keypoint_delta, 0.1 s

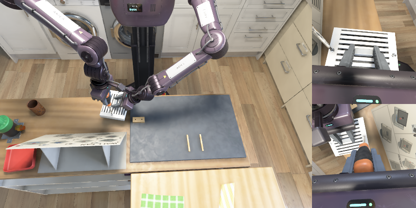R -186 754 439, 0 100 0, -28 0 -96, 29. L -175 897 507, -76 64 12, 15 0 99, 39. Base. Camera 1000, 4 87 49, 100 -4 0

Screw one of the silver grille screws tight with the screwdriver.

R500501500482499475516500529 L500503500500502491503502510 B500500500
